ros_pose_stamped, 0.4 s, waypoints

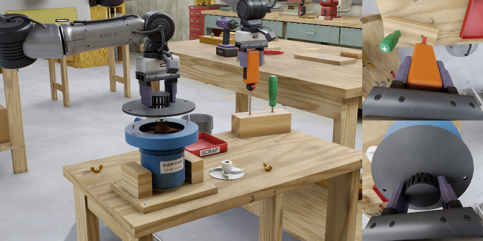R 511 140 237, 0 0 -100, 1 -100 0, 56. L 277 619 247, 0 1 -100, -23 -97 -1, 42. Base. Camera 1582 -454 526, -82 50 -27, 53 85 -2
right_pose: {position: {x: 0.5108, y: 0.1399, z: 0.2371}, orientation: {x: 1.000, y: 0.006, z: 0.000, w: 0.002}}
right_gripper: {position: 0.0556}
left_pose: {position: {x: 0.2771, y: 0.6188, z: 0.2469}, orientation: {x: -0.993, y: 0.115, z: -0.001, w: 0.003}}
left_gripper: {position: 0.0418}
base: {forward: 0.0000, left: 0.0000, turn_left: 0.000}

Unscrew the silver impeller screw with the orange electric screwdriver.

right_pose: {position: {x: 0.4005, y: 0.1617, z: 0.2417}, orientation: {x: 1.000, y: 0.006, z: -0.002, w: 0.001}}
right_gripper: {position: 0.0457}
left_pose: {position: {x: 0.2770, y: 0.6192, z: 0.2816}, orientation: {x: -0.993, y: 0.115, z: -0.001, w: 0.003}}
left_gripper: {position: 0.0319}
